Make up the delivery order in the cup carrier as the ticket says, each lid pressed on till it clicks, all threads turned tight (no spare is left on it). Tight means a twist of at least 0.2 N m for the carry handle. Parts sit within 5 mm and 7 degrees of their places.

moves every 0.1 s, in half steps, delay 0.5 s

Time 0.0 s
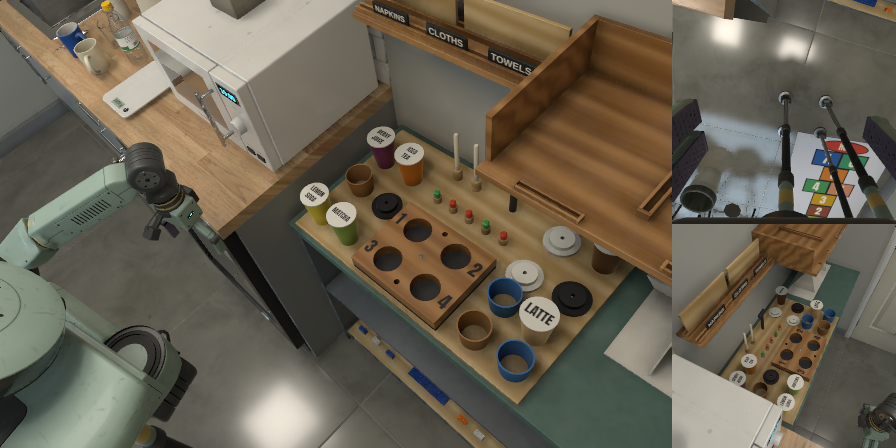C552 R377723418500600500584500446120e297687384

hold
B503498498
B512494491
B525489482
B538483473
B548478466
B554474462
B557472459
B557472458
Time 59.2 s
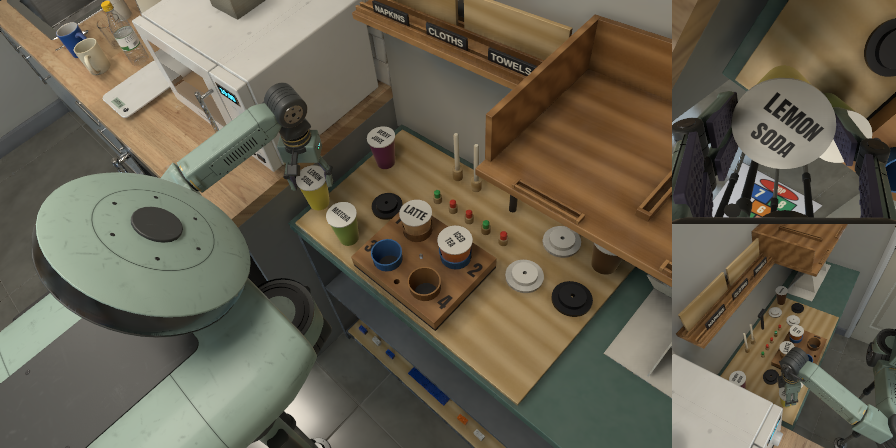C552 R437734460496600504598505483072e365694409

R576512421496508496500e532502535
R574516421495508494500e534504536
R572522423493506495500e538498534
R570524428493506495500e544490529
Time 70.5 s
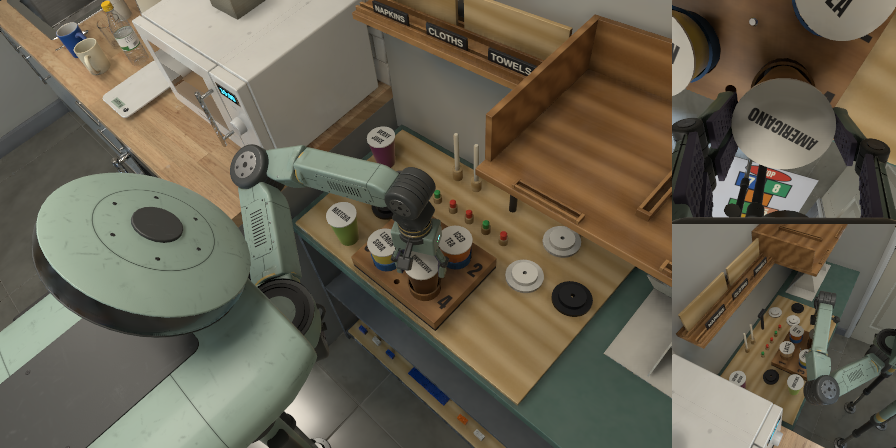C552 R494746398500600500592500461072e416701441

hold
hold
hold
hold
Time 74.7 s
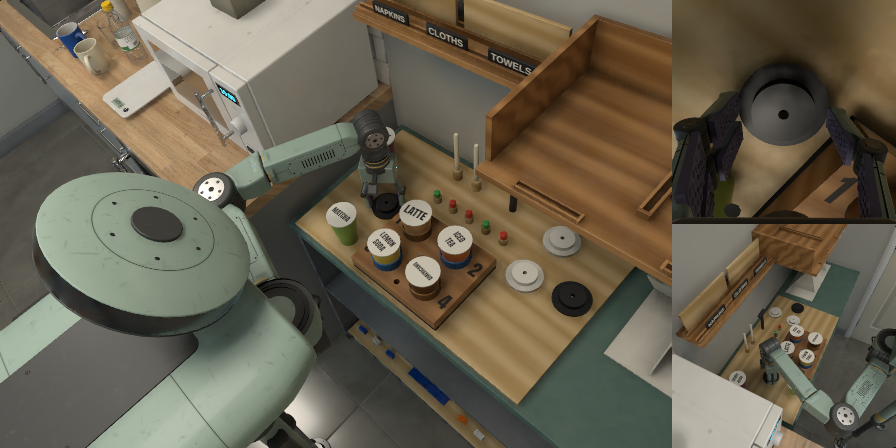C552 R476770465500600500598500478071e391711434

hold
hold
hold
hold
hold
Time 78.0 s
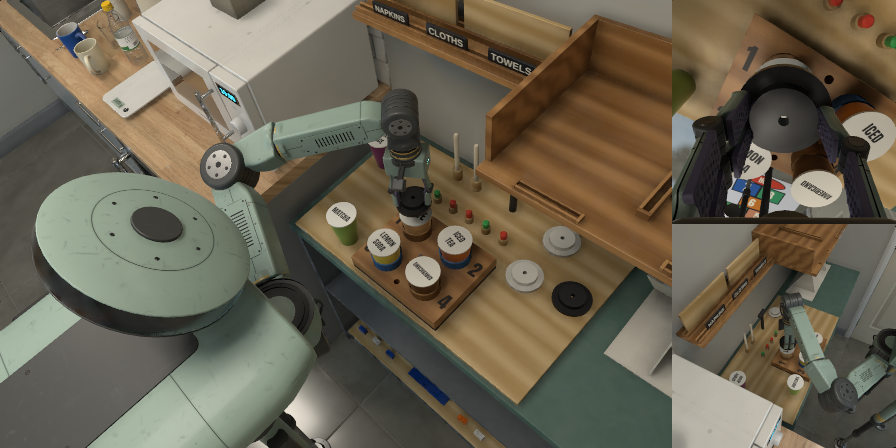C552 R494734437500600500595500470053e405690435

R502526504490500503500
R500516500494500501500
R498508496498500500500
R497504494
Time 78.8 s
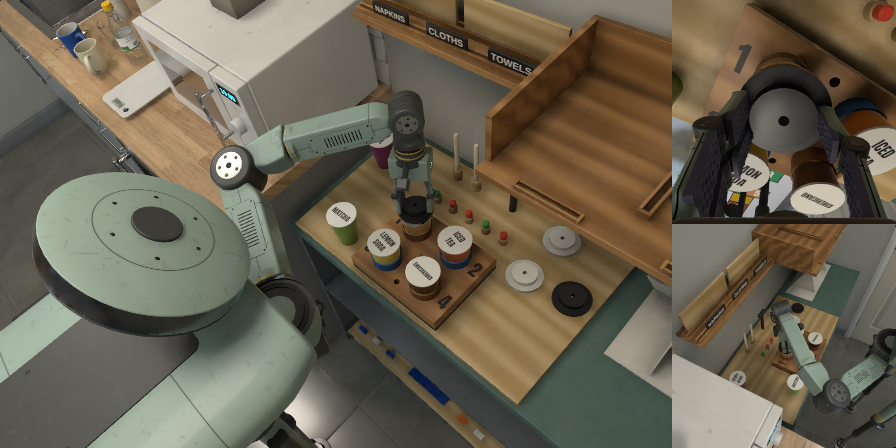C552 R494743439497599487595499469053e407696438

R498512498515516494500
R500520500508510497500
R500522500
R500528500
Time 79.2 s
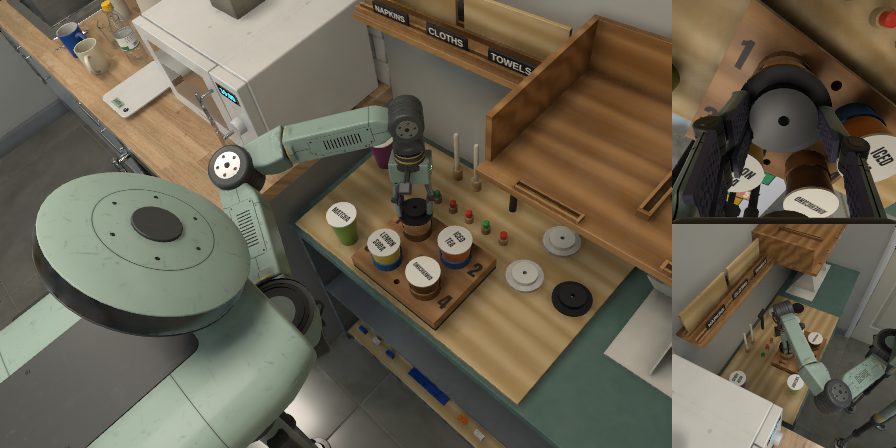C552 R494744438497599490597501477053e407695437

R500528500
R500526500
R500514500
R500504500
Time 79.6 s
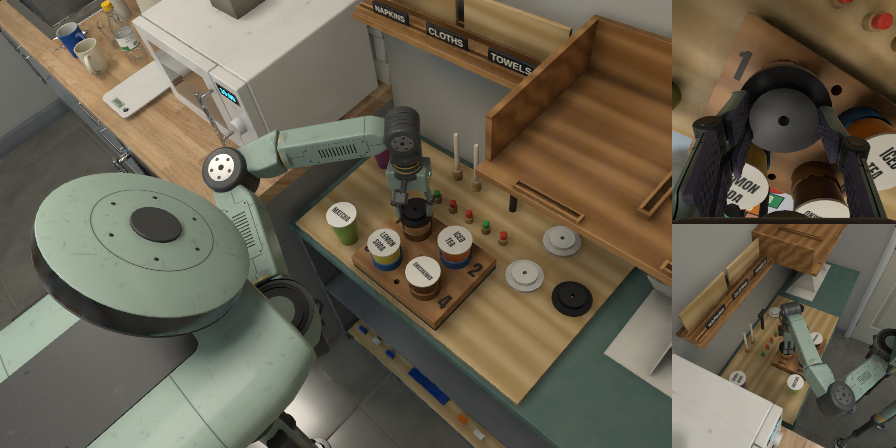C552 R494745437501600500595500469053e404695436

R500500500
hold
hold
R500500500500500500517
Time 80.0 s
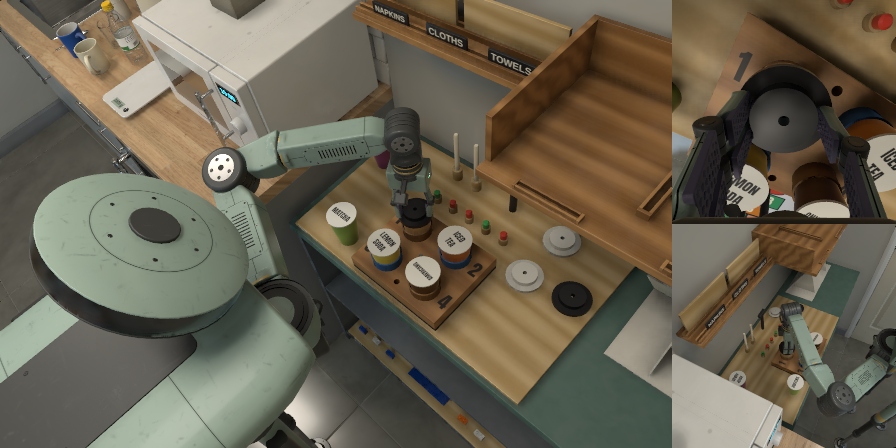C552 R494746437500600500595500469053e404695436

hold
hold
hold
hold
hold
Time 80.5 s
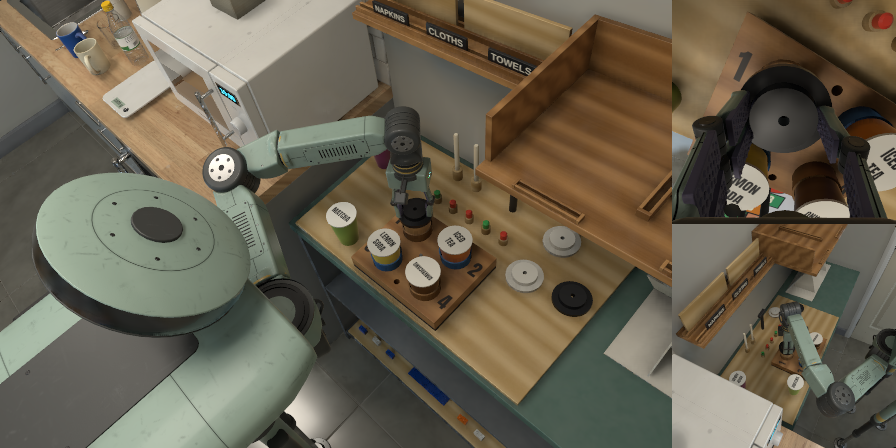C552 R494746437500600500595500469053e404695436

R500494500
R500480500
R514472498
R538470494500500502500
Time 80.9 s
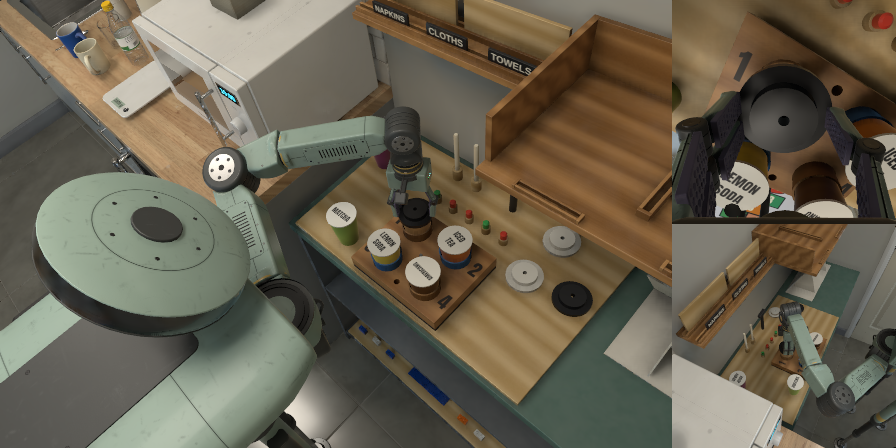C552 R494746437500600500595500469071e404695436

R567482486
R593494482
R608508480502500502500
R612520479
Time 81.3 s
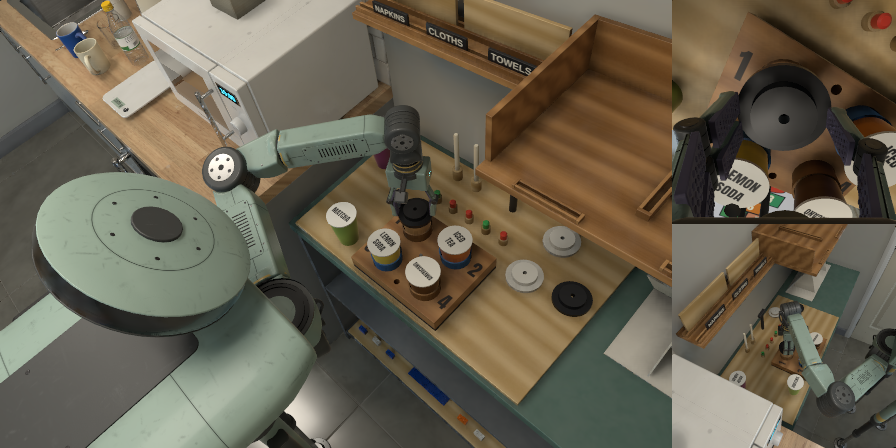C552 R494744437500600500595500469071e404695436

R612530479
R610534479500500496500
R608536480
R610538479
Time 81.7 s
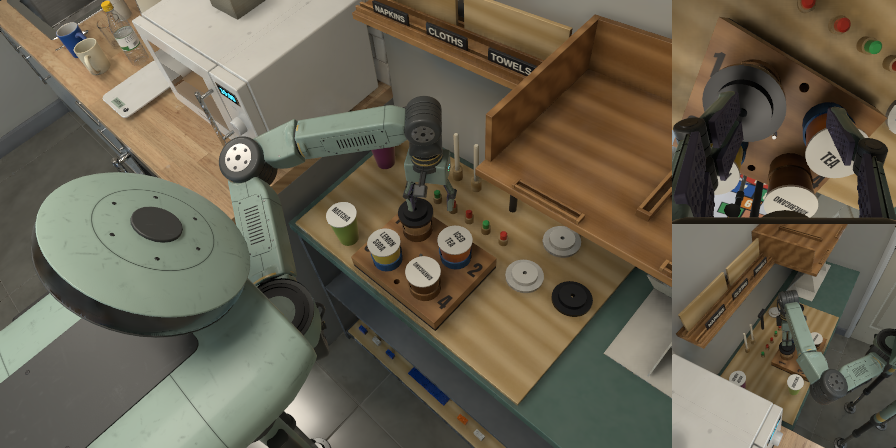C552 R506740435499600499595501469071e417691438

R610540479502500496500
R610542479
R607540482
R607540482
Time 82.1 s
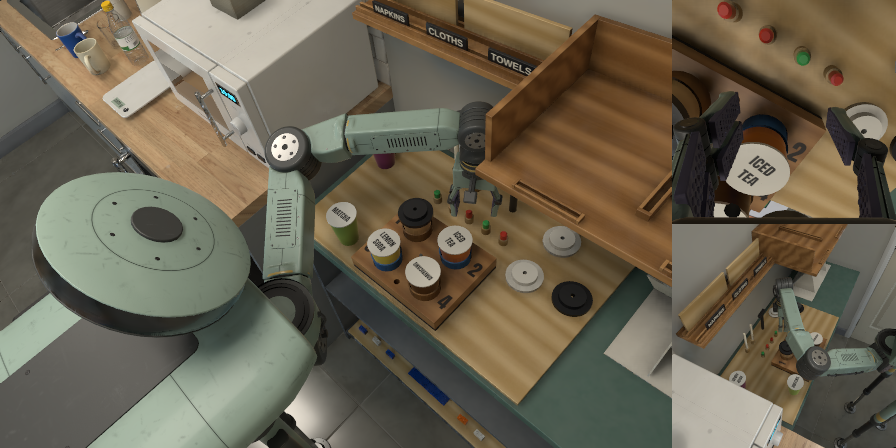C552 R529745430498600500595502469071e441692440

R597542485
R577544489
R546536495
R520528498
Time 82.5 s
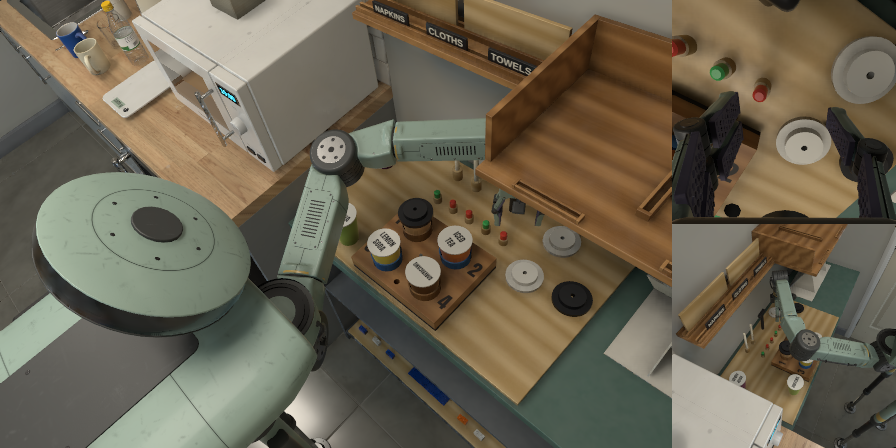C552 R552753426499600500595501469071e462697436

R504518502
hold
hold
hold
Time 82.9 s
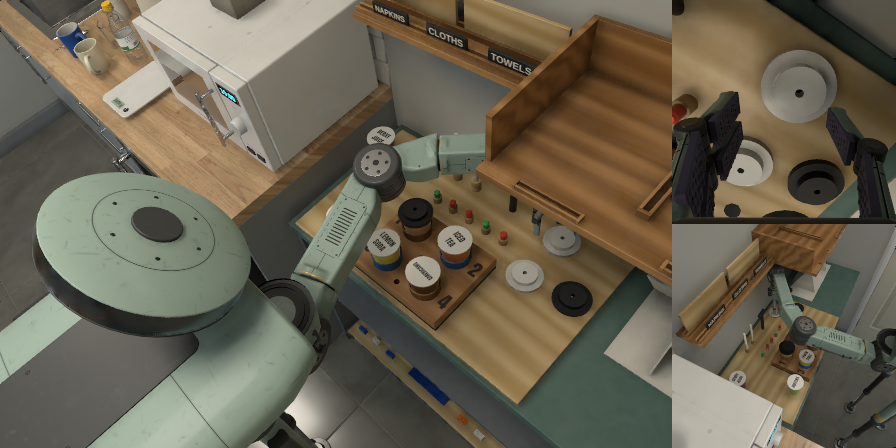C552 R571761422499600500595501469070e481703428

hold
R500514502
R500526504
R500534504
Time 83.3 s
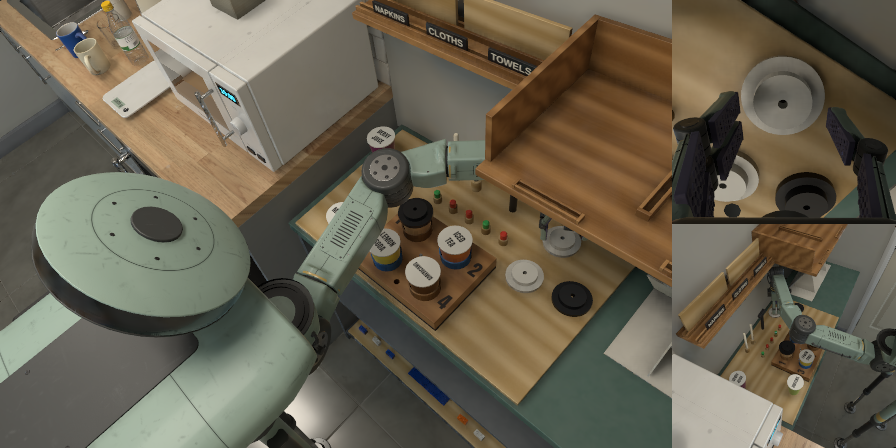C552 R574765422500600500595500469071e483705427

R500528504
R500518502
hold
hold
R500500500498500500473
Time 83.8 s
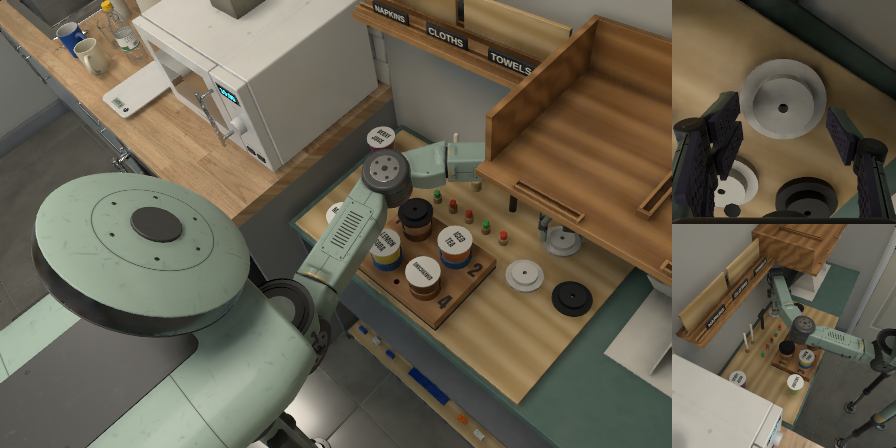C552 R573768422500600500595500469070e483707428

hold
hold
hold
hold
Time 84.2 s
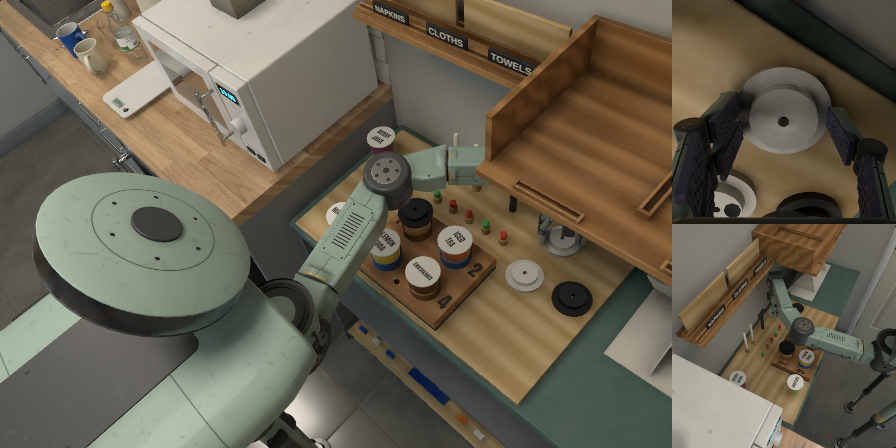C552 R574772423500600500595500469071e483709428

hold
hold
hold
hold
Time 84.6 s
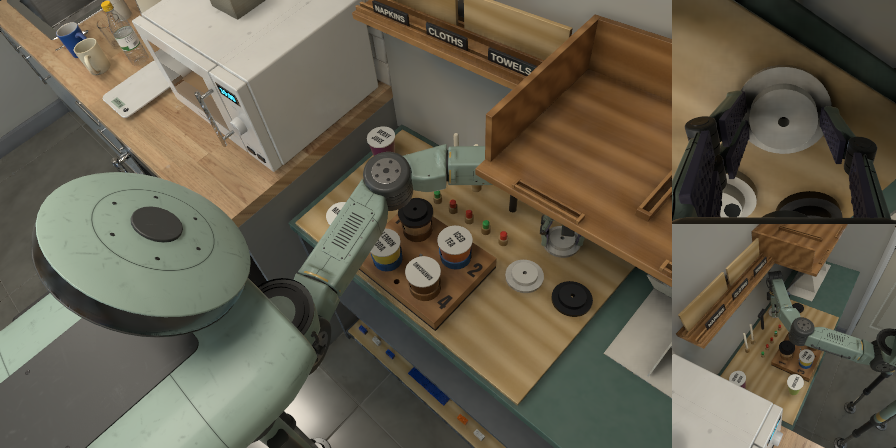C552 R574772423500600499595500469056e483709428

hold
R500494500
R498484500
R482460500502502498500
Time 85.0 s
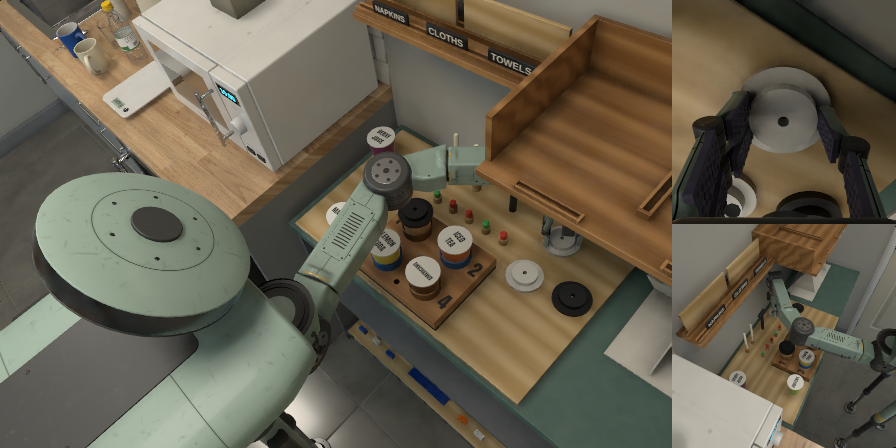C552 R574772423500600499595500469053e483709428

R462440500500502496500
R434428503497504494500
R414434502495504492500
R401442501493504493500
R397444498491504495500e389466529
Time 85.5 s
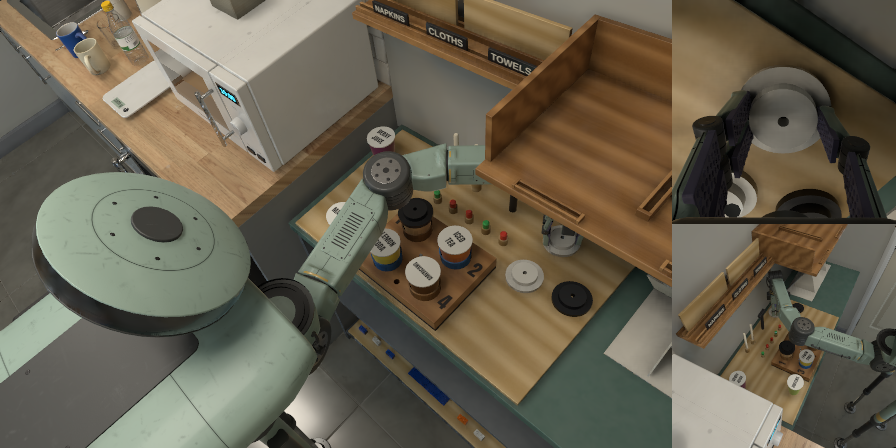C552 R574771423500600499595500469053e483708428

R395442496492504497500e394468520
R396440492494504501500
R398438485498504504500
R401438479501504508500
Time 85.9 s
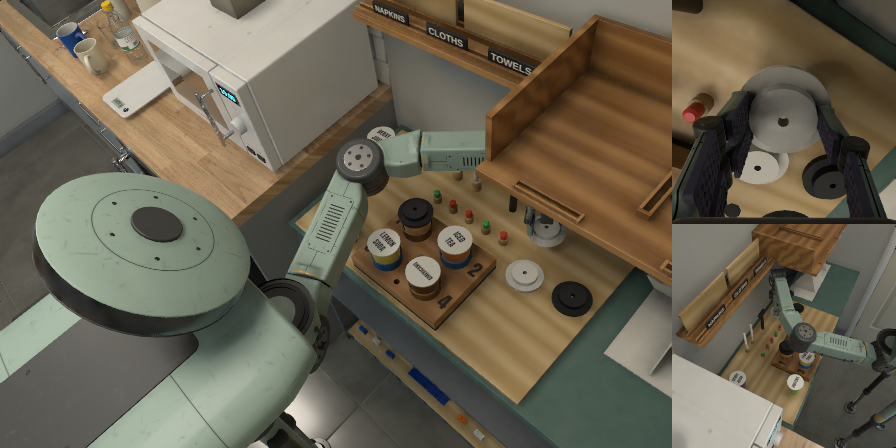C552 R561758423505600499594495467053e469701435

R402442473505504509500
R406446472505504511500
R425468476505504511500
R448490482503504510500
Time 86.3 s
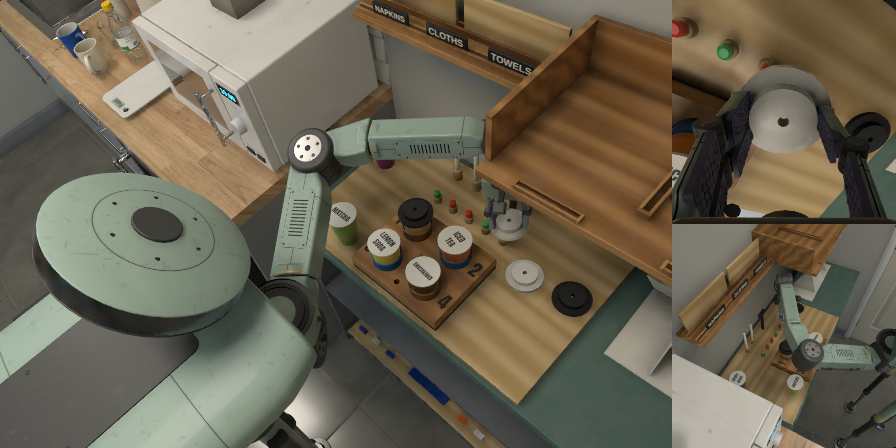C552 R540746423509599495593490465053e446695440

R473508491
R490514497
R498512500
hold
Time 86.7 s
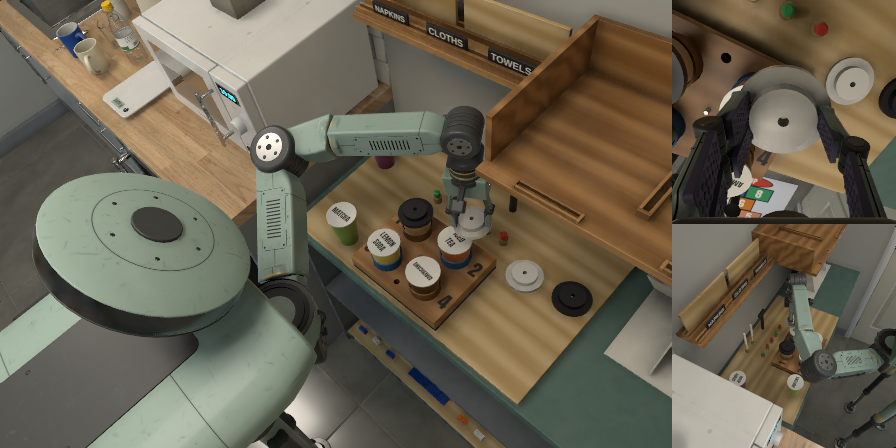C552 R520734418504600498593496463053e431687438

hold
hold
R502516502496500500500
R504532504490500503500
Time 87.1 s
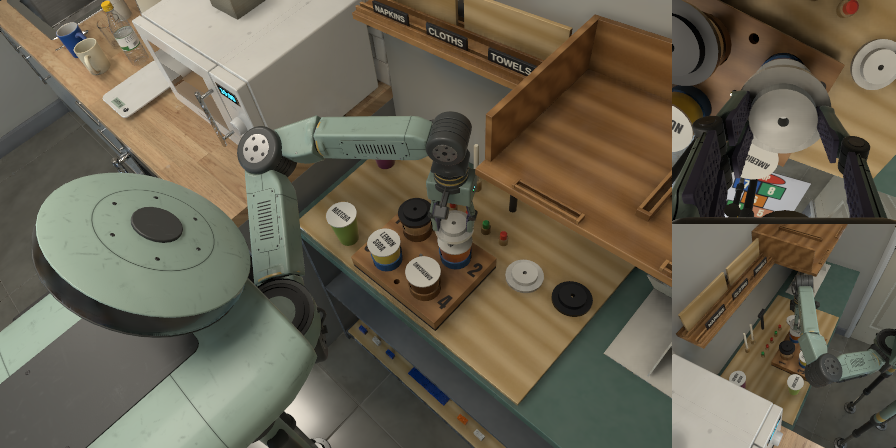C552 R513734416500600500592500461053e426686437

R505542506487500506500
R503538506487500506500
R500528504490500503500
R500516502494500503500
R500506498
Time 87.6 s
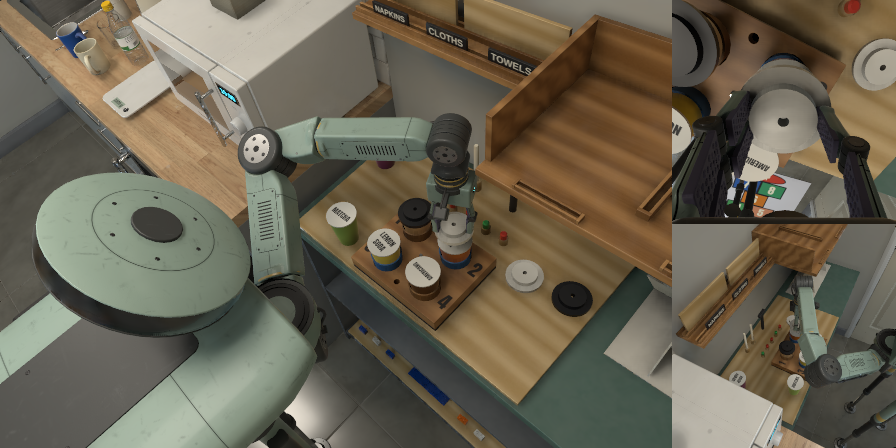C552 R513735416500600499592500461053e426687438

R497504494498498500500
R497504494502488500500
R498504496506480499500
R498504496514492496500
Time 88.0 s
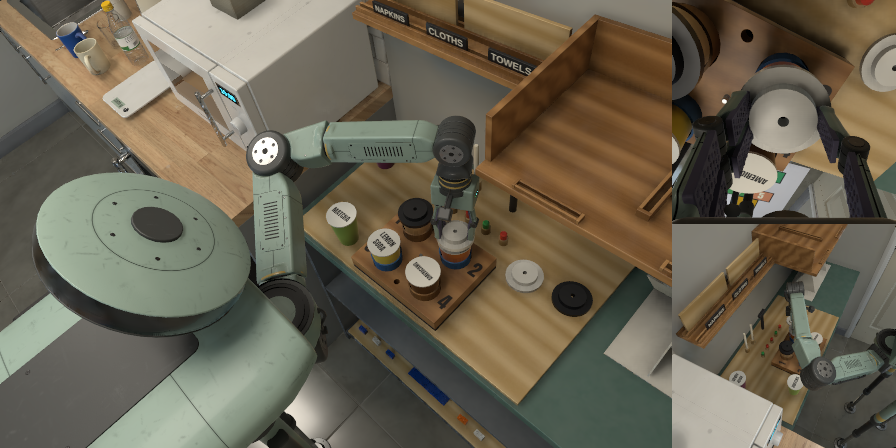C552 R514743417496599490592500461053e428693440

R500506496517512492500e489482493
R500512498513516492500
R500518500508510497500
R500522500
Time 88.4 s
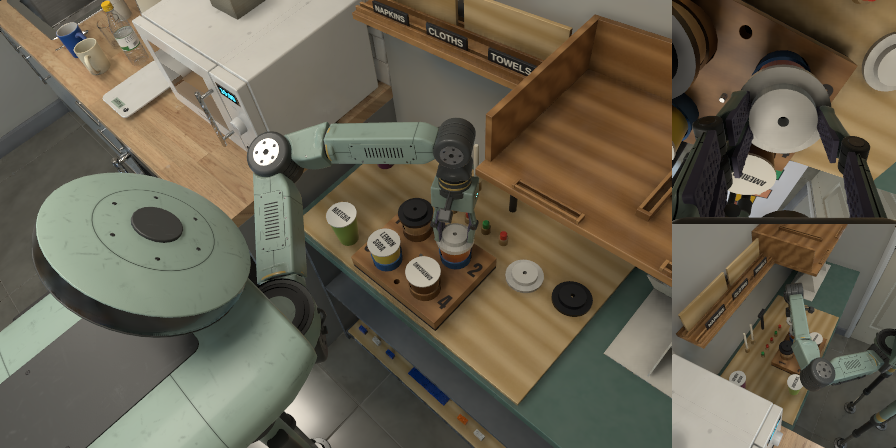C552 R514744416496599489593500464053e428693440

R500528500500502500500
R500530500
R502526500
R502516500
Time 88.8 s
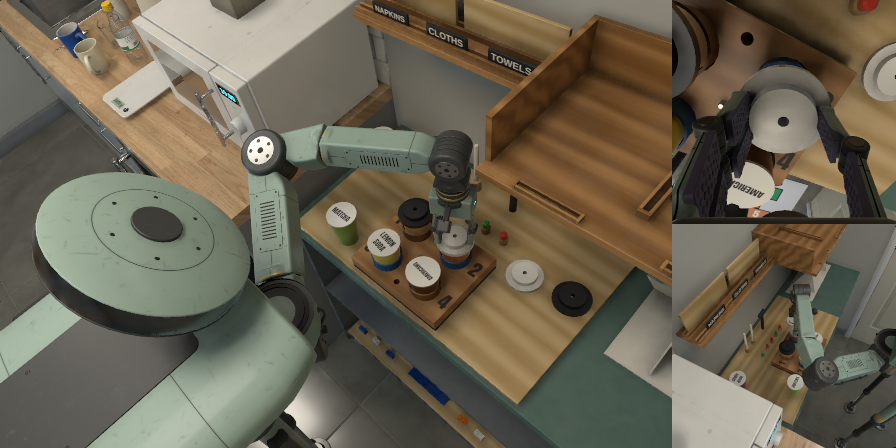C552 R513745416500600499593500462053e426690439

R500504500
R500502500
hold
hold
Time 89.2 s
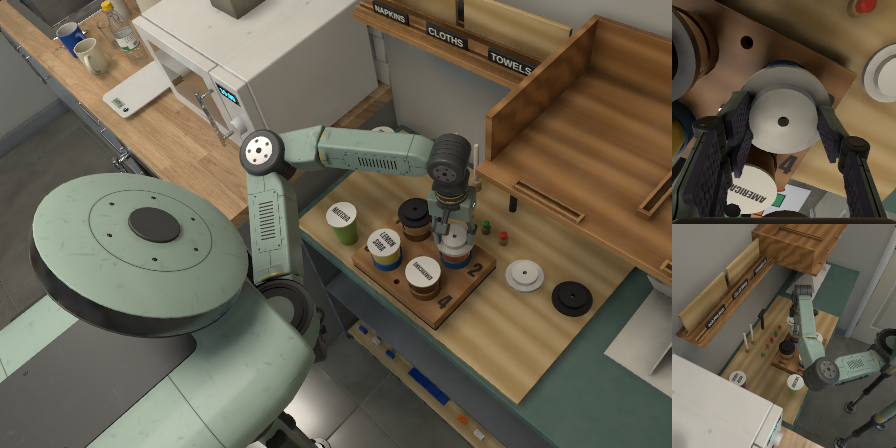C552 R513746416501600501592500461053e426690439

R502502500500500500517
hold
hold
hold
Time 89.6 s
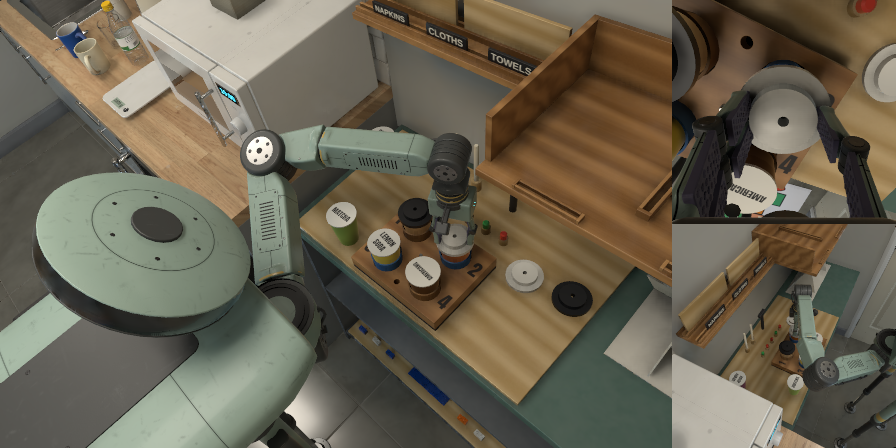C552 R513746416501600500592500461053e426690439

hold
hold
R500492500
R500480500
R499472492498494500500
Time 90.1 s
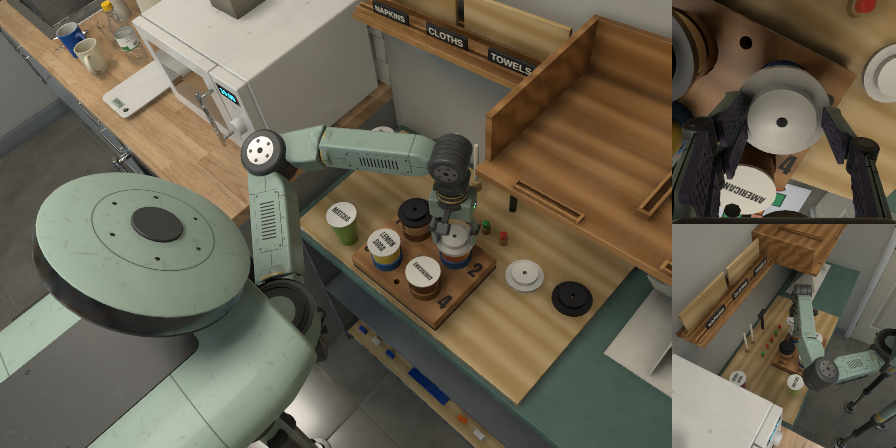C552 R513746416500600501592500461067e426690439

R500476480498480498500e500492496
R501484470496470496500e502510504
R502494464495464494500e505516506
R506502461495464494500
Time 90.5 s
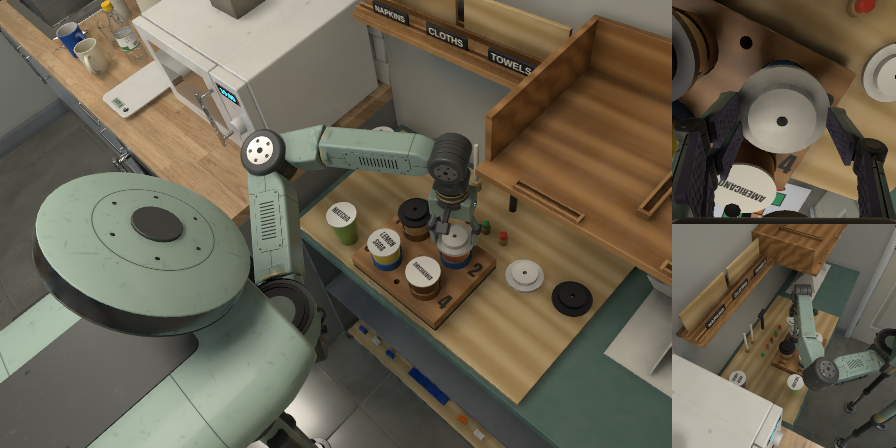C552 R513745416501600500592500461070e426690439

R509508459493464495500
R519518456491466495500
R533532452491468493500e533524510
R552542458495480494500e560542515
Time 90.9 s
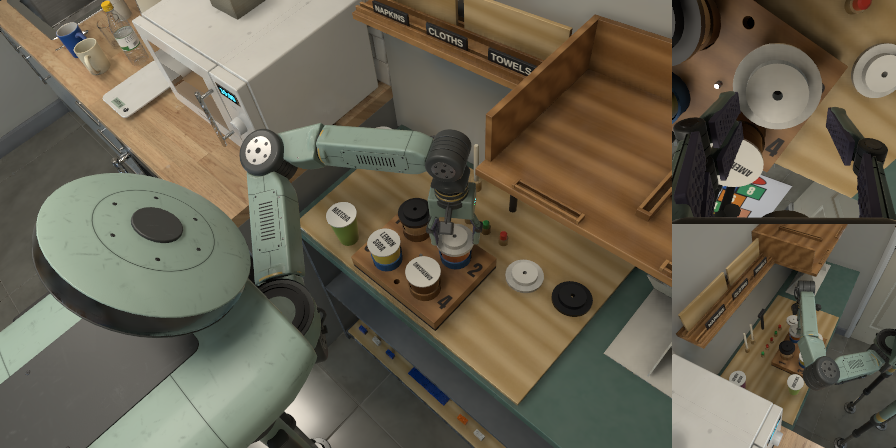C552 R513740411502600498597497475070e426689439

R571548472500502498500
R577548489504520502500
R571540502506532503500
R562532513506536503500
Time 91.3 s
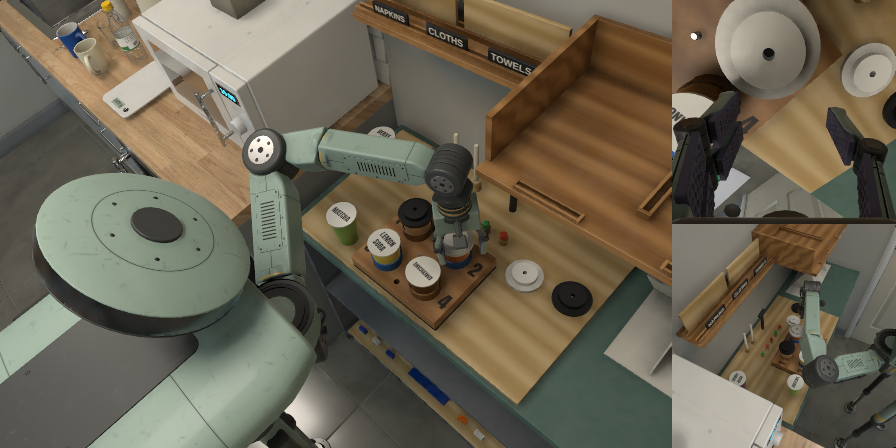C552 R516743402507600495600493501070e428689439

R558526518506538503500
R553524520506538503500
R550524518507540505500
R546526517504536504500
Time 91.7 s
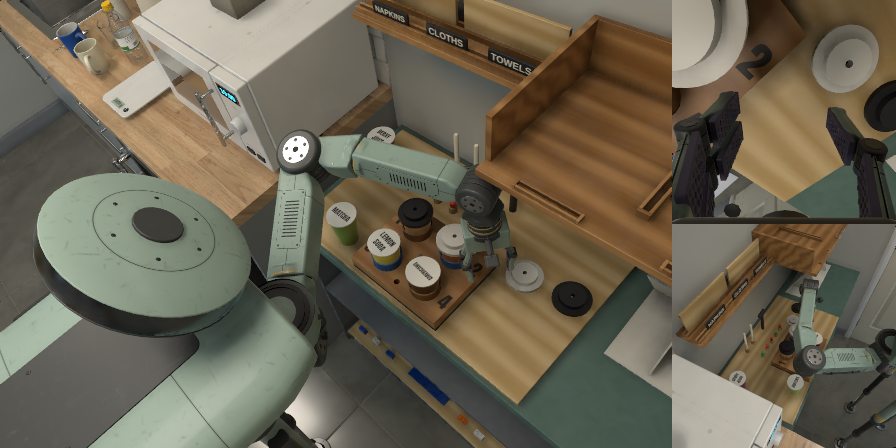C552 R530752397507600495600493498070e443696441

R540530516504530504500
R530530513502522502500
R515524506
R502516502
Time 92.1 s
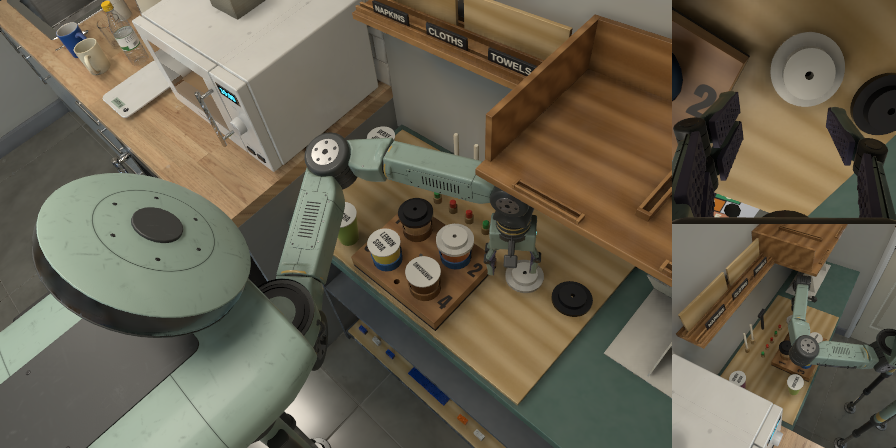C552 R542758401503600498596497471070e456700439

hold
hold
hold
R500512500
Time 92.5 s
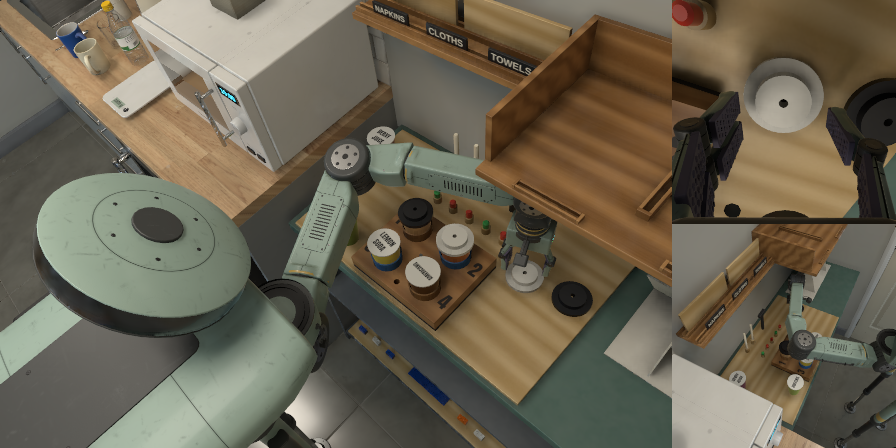C552 R549764403500600500588500453070e465704437

R500524500
R498532500
R498528498
R498518498
R500506500
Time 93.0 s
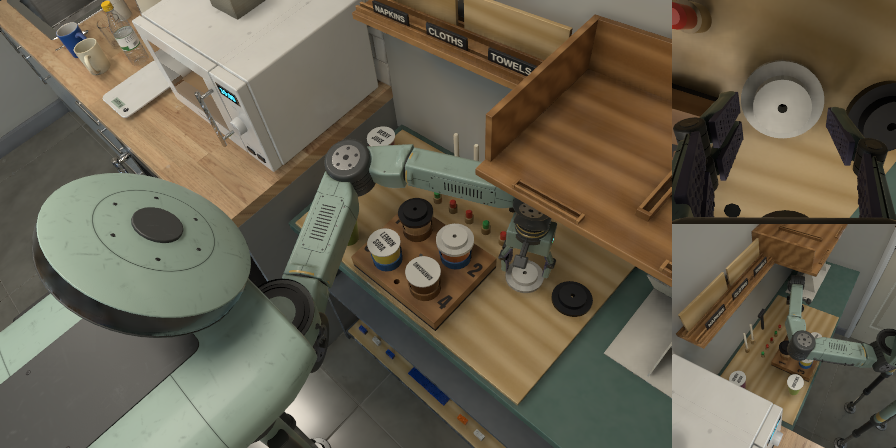C552 R549765403500600500588500453070e465705437

hold
R500500502500500500473
R500500500
hold
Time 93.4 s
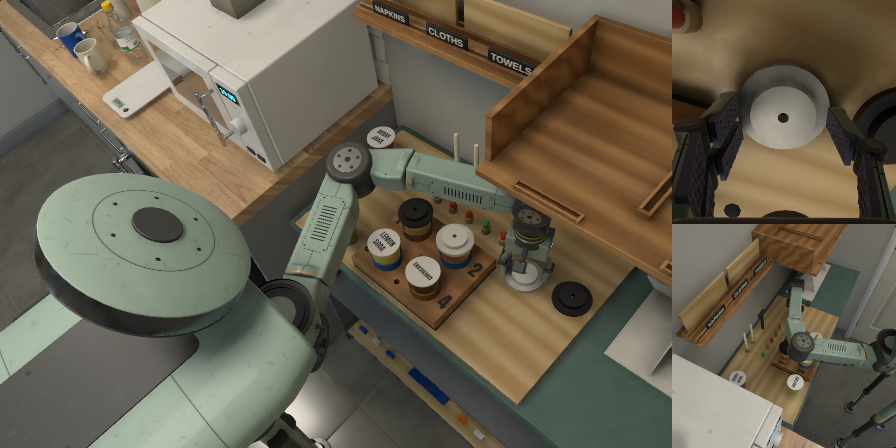C552 R549771403500600500588500453070e465707437

hold
hold
hold
hold
